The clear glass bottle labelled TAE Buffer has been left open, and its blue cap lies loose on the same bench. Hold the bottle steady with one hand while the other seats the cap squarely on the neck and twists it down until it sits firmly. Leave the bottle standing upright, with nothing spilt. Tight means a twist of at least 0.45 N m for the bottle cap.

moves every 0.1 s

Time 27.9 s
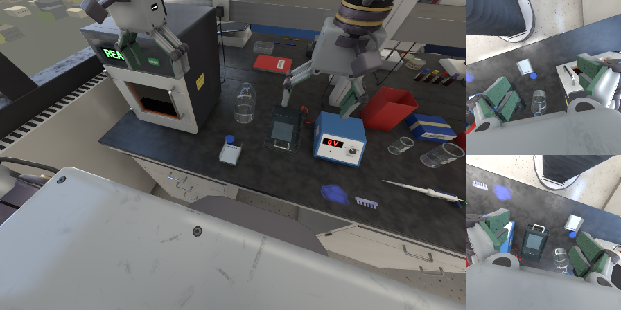C556 R545556322500600499405501531112e626515265 L455549346500600499405500531112e374497286

R501499498 L501498498
R501496498 L501495498
R501488498e499491501 L501489498e502489502
R500480499e499482501 L500480498e502480502
R500474499e499476501 L500474498e502474502
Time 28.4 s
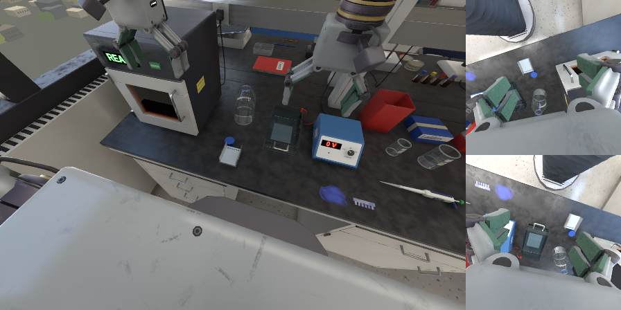C556 R545555322500600499405501531112e626514265 L455548346500600499405500531112e374497286

R501478498e500479501 L500477498e502476502
R501483498e501482501 L501483498e502479503
R501491498 L501491499
hold
hold
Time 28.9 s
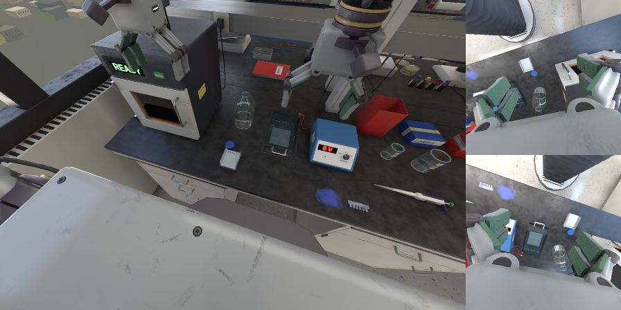C556 R545557322501600499405501531112e626515266 L455549346500600499405500531112e374497286

hold
hold
R499506508504498500500 L493501487500499500464
R497515518508495501500 L486505477
R495521524511493501500 L481510472501498500500
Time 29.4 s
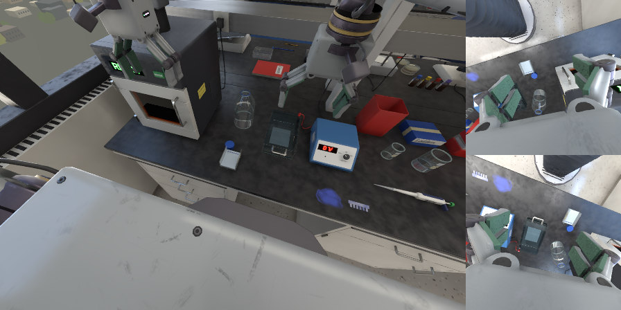C556 R544561327500600506404498526112e626516267 L451551340500600499405500530094e369502284

R494520525512493500500 L480514473
R495520524511494500500 L481516475500498500500
R497516519509495500500 L487515482499498501500
R499511513506496501500 L494512490
R500507509505497501500 L497510494499499501500
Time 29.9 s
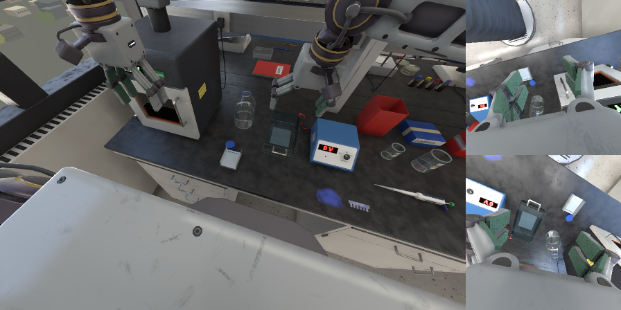C556 R542569338498598520402494517112e627521269 L445559332500600499404500528076e360521282

R500507508505498501500 L498510494
R499507508505498500500 L496511493500499500500e496519503
R498507508505497500500 L496511494e496519503
R497506508505497500500 L495511494e497513499
R497510511506497500500 L496515495500499501500
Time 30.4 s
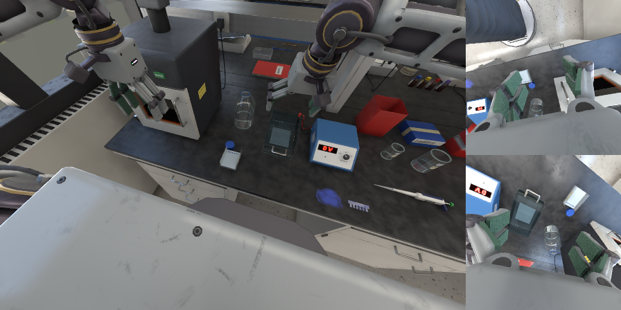C556 R540574343496596528401493511112e627523270 L443565330501600499404501527076e357532283

R496518522510494501500 L499528500501498501500
R495527532514492501500 L504542505501497500500
R494530535515491501500e498516508 L508545511500497500500
R493528533515491501500 L511542515500497500500
R493524529513492501500 L511535516
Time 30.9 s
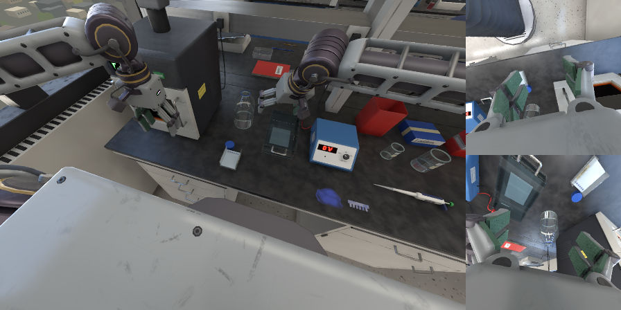C556 R537587358490588546400491497112e625530274 L445584334500600499403500522076e357537286

R494521523511493501500 L511528514501498500500e509556529
R495518520511494501500 L511524512501498500500e512551525
R495518520511494501500 L513523513501498500500e514544523
R494523526513493501500 L516529517501498500500e517541523
R492528532515491501500 L520534523501497500500e522543525
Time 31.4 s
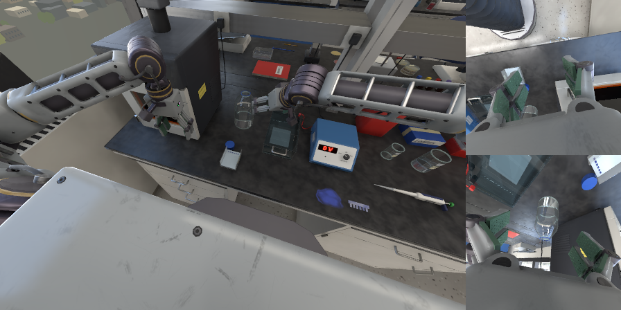C556 R533600373482576563402492481112e624538277 L452601344500600500402500519076e363560298

R490533536517490501500 L524538526500497500500e527545526
R489533536517490501500 L526537527500497500500
R488534535518490502500 L528537527501497500500
R488532532517490502500 L529536526502497500500
R490526524514492501500 L531534525502497500500
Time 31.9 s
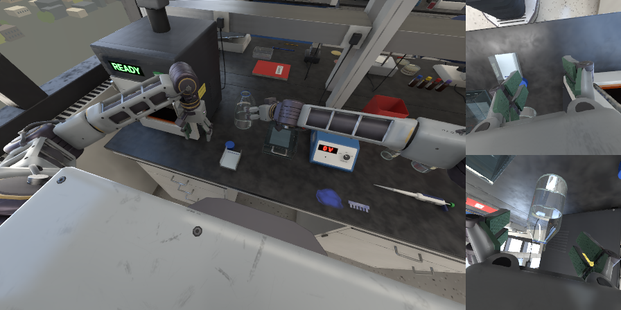C556 R527616389469557576407497464112e619556281 L465619356500600499401500514076e378580309

R494517516510495501500 L532532524501497500500
R497509507506497501500 L535531524501497499500
R500501502 L537530522501497499500
L541529519501496500500
L543525514
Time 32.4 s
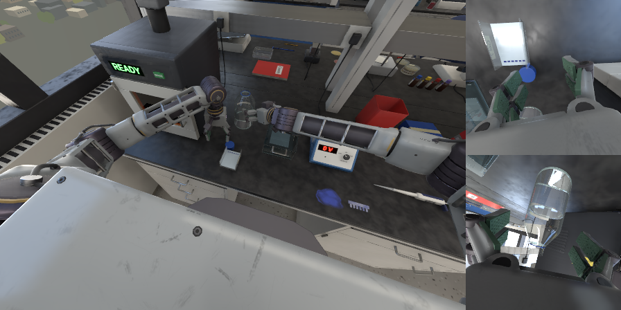C556 R525621394464550579409500459112e616563282 L483636369499600499400499508076e397592318

L538517507502498499500
L528509501501498499500
L515502498
L505499498
Le503504499
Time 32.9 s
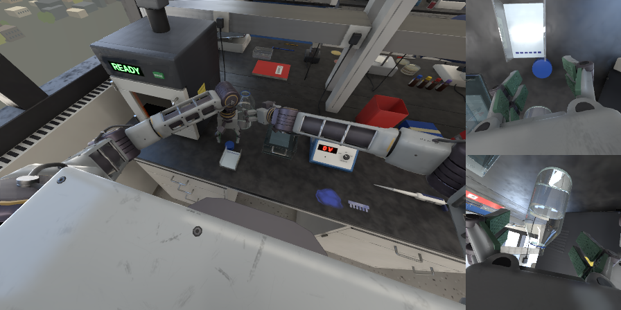C556 R525621394464550579409500459112e616564282 L494642370500600500400500506076e407596321

hold
R500499499
hold
hold
R501498498 L501498498
R501497497 L501497498
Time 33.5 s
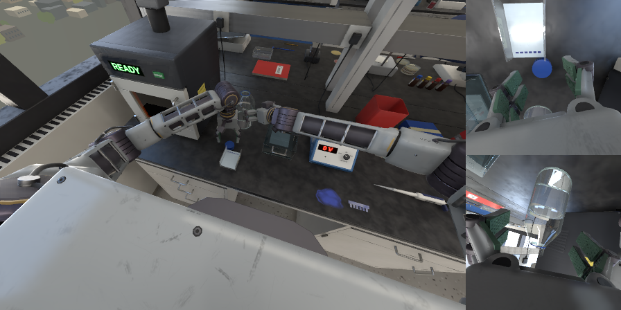C556 R525621394464550579409500459112e616563282 L495642370500600500400500506076e407597321

hold
hold
hold
R492508512 L502515500
R485516525 L504530501501500500500
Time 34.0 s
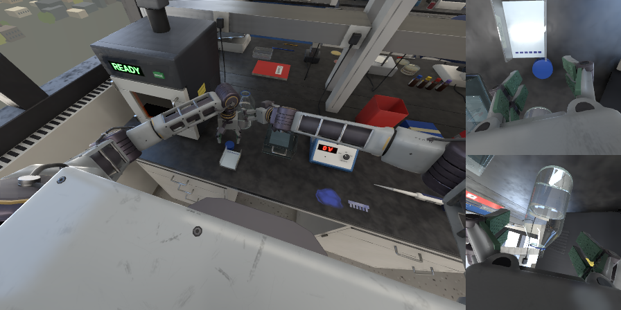C556 R523623398464550579409500459112e614564284 L495645371500600500400500506076e407597321

R480522532 L503534501
R481521532 L501525501
R483519530 L500517499
R486517528 L500510498
R490513522 L501504498
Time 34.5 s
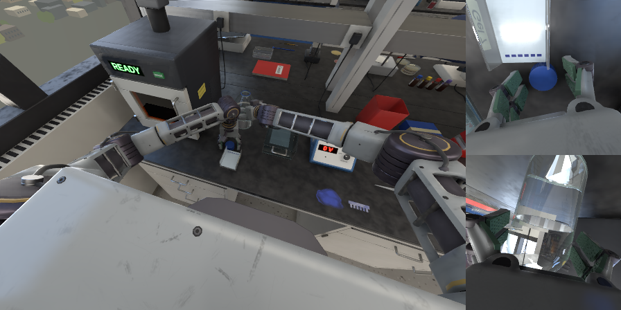C556 R515633412464550579409500459112e596569293 L496656371500600500400500506076e409600319

R493509516 L501500498
R497504508
hold
hold
R501498498500501500482 L501498498500500500460
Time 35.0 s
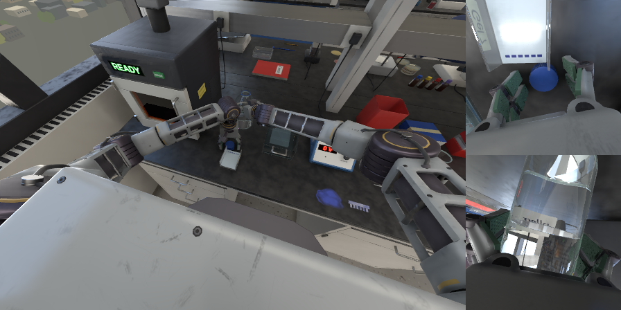C556 R513636417464550579409500459112e589571295 L496657371500600501400500506076e409600319

L500498499500500500460
L500499499500500500461
R499499498
hold
hold
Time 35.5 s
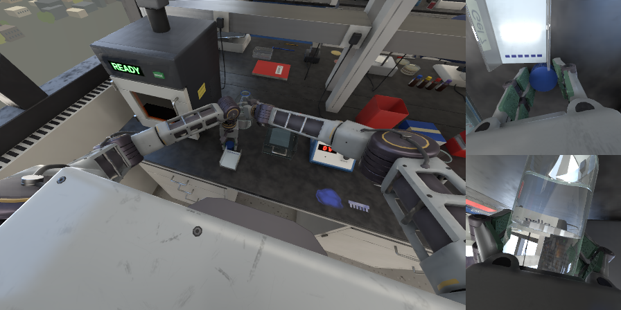C556 R513636418465550579409500460105e589571295 L496657371500600500400500506045e409600319

hold
hold
L500481498
L500465498e503494506
L501460500e504493507
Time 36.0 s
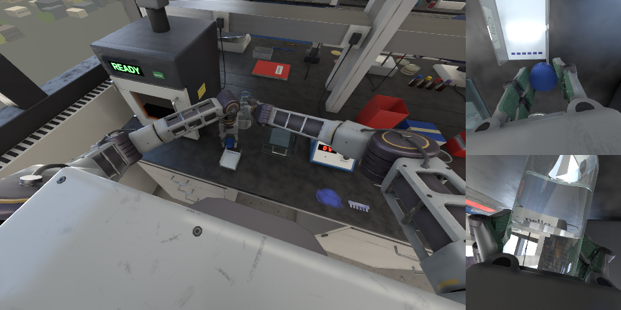C556 R513636418465550579409500460105e589571295 L496648371500600501400500506045e408599320

L501467499500497500500
L501471499500483500500
L501472499500467500500
L501473500499459500500e512505502
L501475500499456500500e514507501
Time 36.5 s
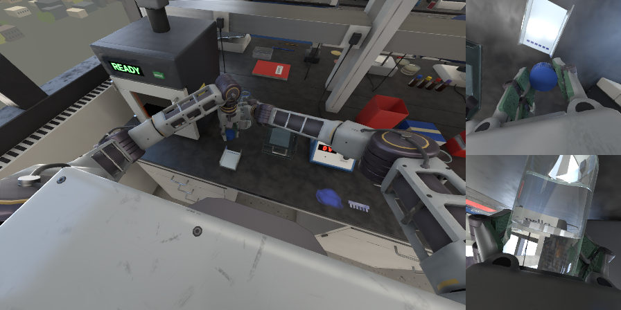C556 R513636418465550579409500460105e589571295 L496634371500600500408500460045e410598321

L501476500500456500500e515507501
L502476500500456500500e515506501
L502477500500457500500e517505502
L502478501500459500500e518505502
L502479502500461500500e514499505
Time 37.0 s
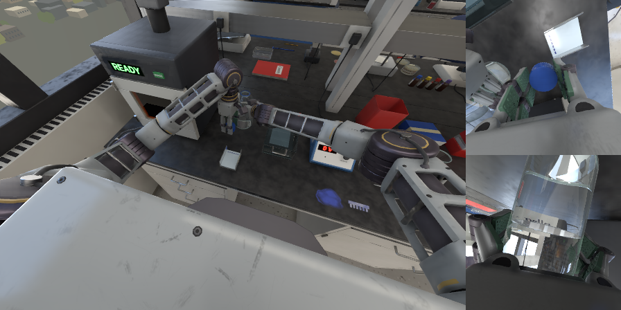C556 R513636418465550579409500460105e589571295 L497624372500600501456501410045e417601321

L503480502500462500500e507490510
L503479503500461500500e503483514
L503479504500461500500e502481515
L504479505500460500500e503481514
L505480506500460499500e505482513
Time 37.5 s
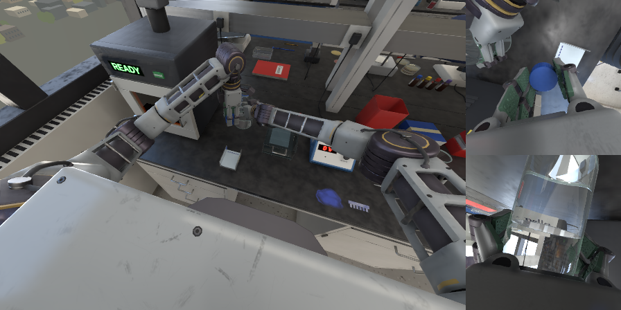C556 R513636418465550579409500460105e589571295 L498614375499600501525501403045e418594327

L506480506500460499500e506482512
L507481508500459499500e508483512
L508481510500458499500e511483512
L509483511500458499500e513484512
L509484513500457500500e515485511
